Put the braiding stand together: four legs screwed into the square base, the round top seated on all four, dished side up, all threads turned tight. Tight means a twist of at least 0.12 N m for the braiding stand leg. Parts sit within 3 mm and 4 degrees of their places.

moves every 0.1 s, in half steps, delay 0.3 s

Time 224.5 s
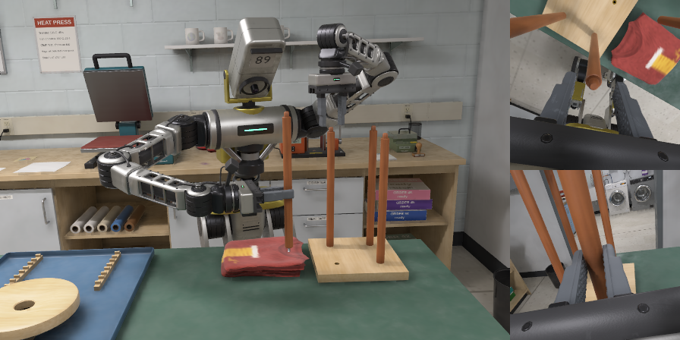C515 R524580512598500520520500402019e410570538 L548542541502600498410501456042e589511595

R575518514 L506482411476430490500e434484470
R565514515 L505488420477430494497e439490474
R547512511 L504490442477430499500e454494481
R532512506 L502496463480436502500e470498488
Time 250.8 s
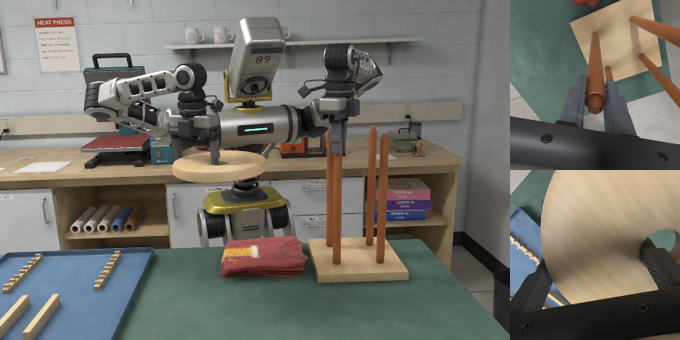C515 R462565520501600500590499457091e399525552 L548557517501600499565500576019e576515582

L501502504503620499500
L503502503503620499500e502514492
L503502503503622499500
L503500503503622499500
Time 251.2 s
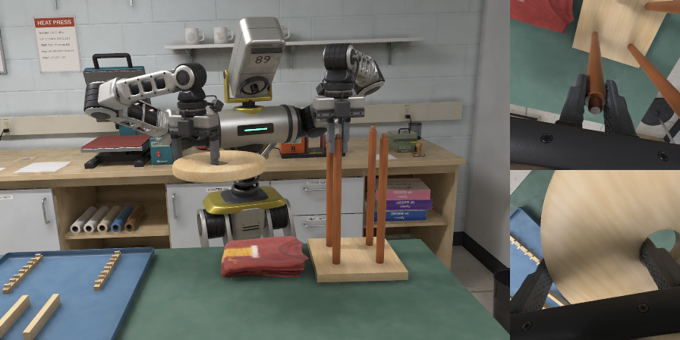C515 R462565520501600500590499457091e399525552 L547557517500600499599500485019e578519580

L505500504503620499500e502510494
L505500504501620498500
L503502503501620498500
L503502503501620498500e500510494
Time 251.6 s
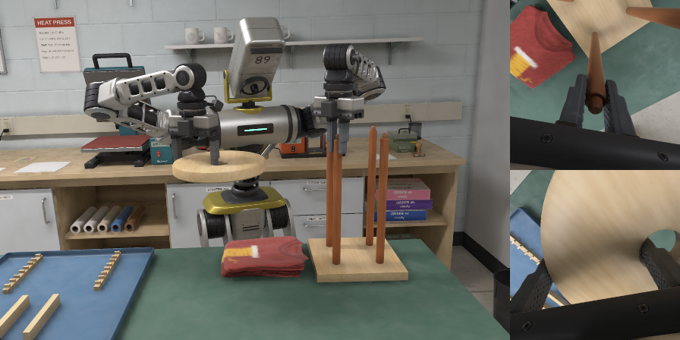C515 R462565520501600500590499457091e399525552 L547557517500600500550500413019e579522579

L503502503503620499500
L503500503501622498500e501508496
L503500503501622498500
L503500503500620500500
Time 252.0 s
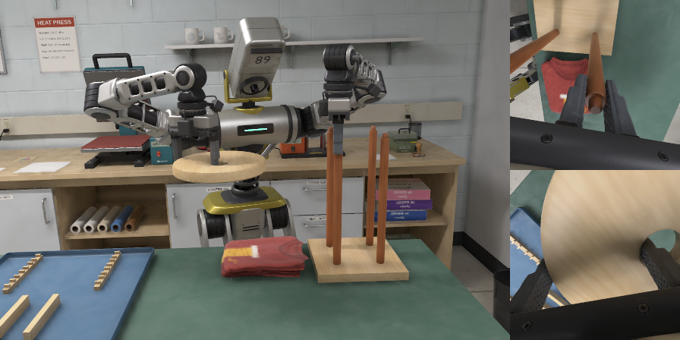C515 R462565520501600500590499457091e399525552 L547557517500600500475500403019e579524578

L504500501500620500500e501506496
L502500501501622498500
L501500503500614500510
L501500503500570500500
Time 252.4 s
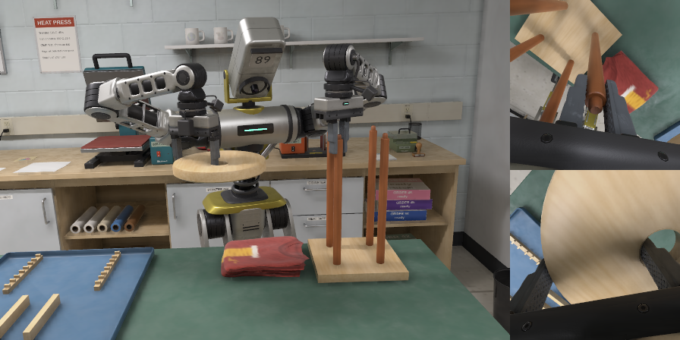C515 R462565520501600500590499457091e399525552 L547557517500600500405500470019e580526577

L500498500500526500500
L500498500
hold
hold
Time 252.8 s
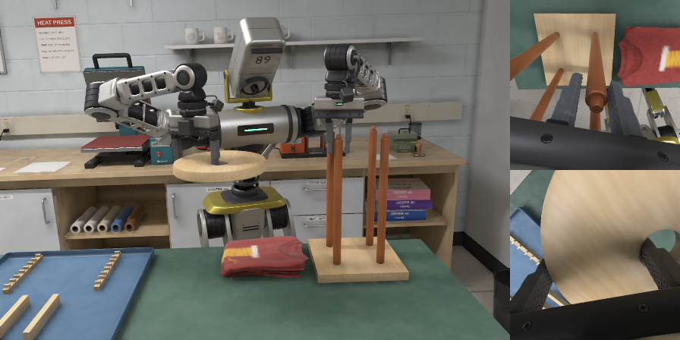C515 R463565520501600500590499457091e399525552 L548557517500600500403500524029e580528576

hold
hold
hold
L500502500
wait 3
L500500500500450500500e497490501
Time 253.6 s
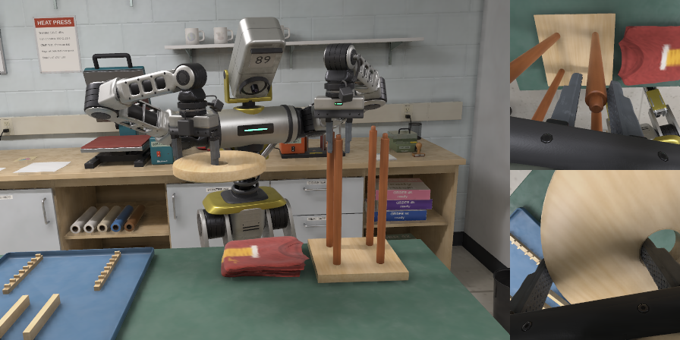C515 R462565520501600500590499457091e399525552 L548557517500600500403500524029e580528576

L500500500500400500500e496476507
L499498502500380500500e496472511
L499498502500380500500
L500498500500380500500e496486505
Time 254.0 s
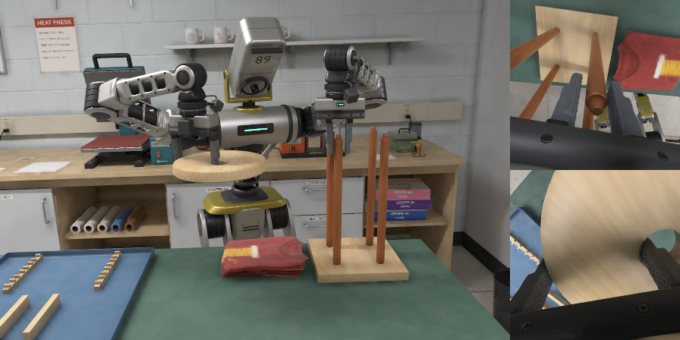C515 R463565520501600500590499457091e399525552 L548557517500600500400500499029e580527576

L500498500500380500500
L499500502500378500500e496486507
L499500502501378498500
L500498500500380500500
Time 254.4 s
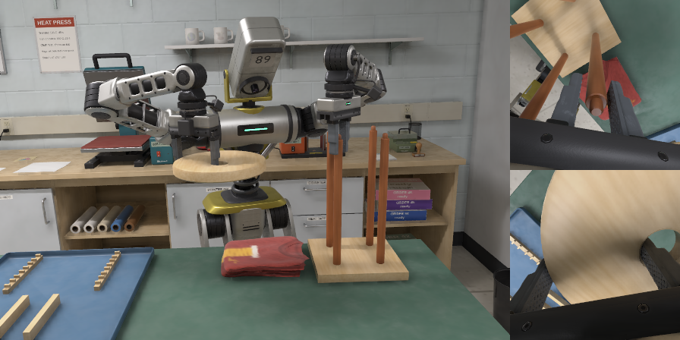C515 R462565520501600500590499457091e399525552 L548557517500600500447500415029e579522579

L500500500500380500500e496486505
L502500501500378500500
L499498502500378500500
L499500502500380500500e494486506
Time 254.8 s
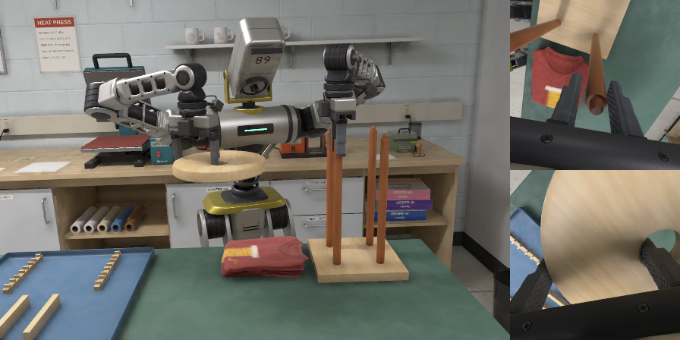C515 R462565520501600500590499457091e399525552 L547557517500600500522500402029e578521579

L500500500500380500500
L500498500498378499500e491482508
L502500501500378500500
L499500502500380500500e491484508
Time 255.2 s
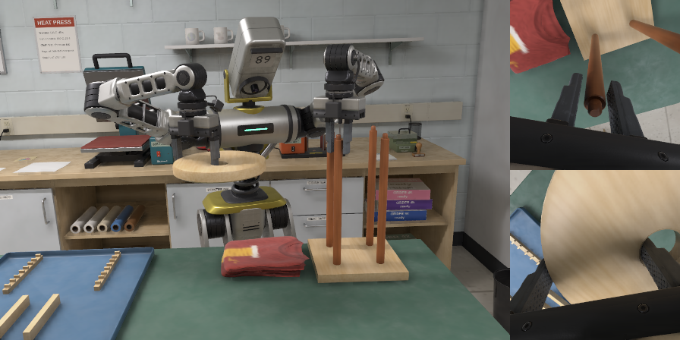C515 R462565520501600500590500457091e399525552 L547557517500600500594500467029e577517581

L499500502500388500471
L499498502500430500500
L502500501500474500500
hold
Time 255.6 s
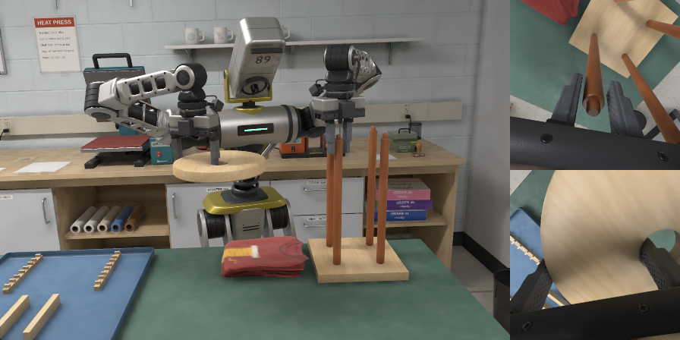C515 R462565520501600500590499457091e399525552 L548557517500600500586500551021e575514583

L502500501
hold
hold
L502500501500550500500
L502502501500600500500
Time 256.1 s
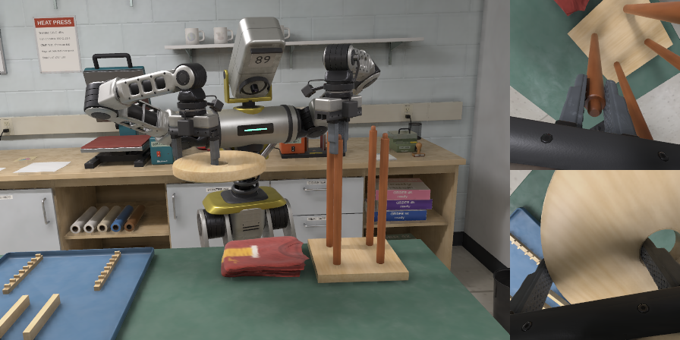C515 R462565520501600500590499457091e399525552 L547557517500600500579500561019e575513583

L502502501500620500500
L502504501500620500500e508514494
L502504501500620500500
L500506500500620500500
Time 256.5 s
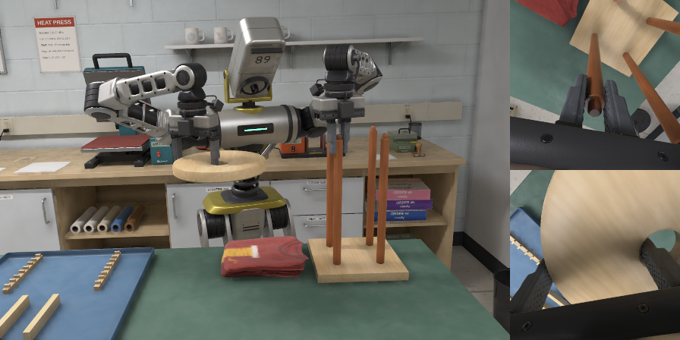C515 R462565520501600500590499457091e399525552 L547557517500600500600500507019e577517581

L500506500502622501500e506514494
L500506500502622501500
L499506502502622501500
L499506502502620501500e504514495
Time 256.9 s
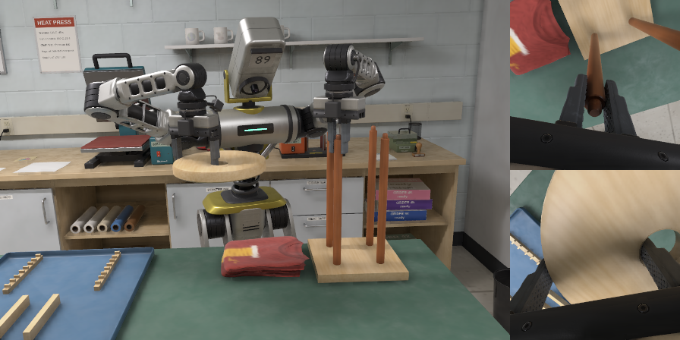C515 R463565520501600500590499457091e399525552 L548557517500600500568500427019e578519580

L499506502502620501500
L499506502500622500500
L499506504502622501500e504512495
L499506504503622499500
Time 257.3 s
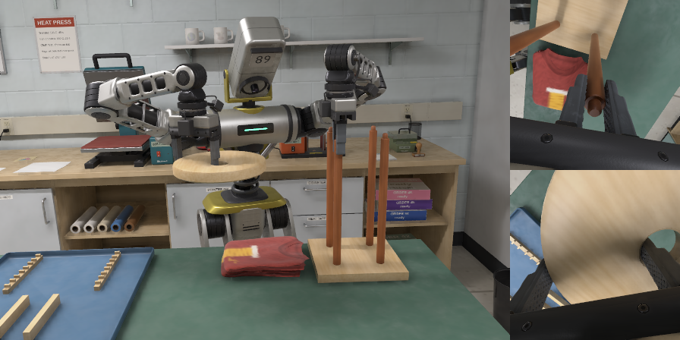C515 R462565520501600500590499457091e399525552 L548557517500600500497500400019e579521579

L499506504501624498500
L499506504502624501500e503512497
L501506503502622501500
L501506503503614499516
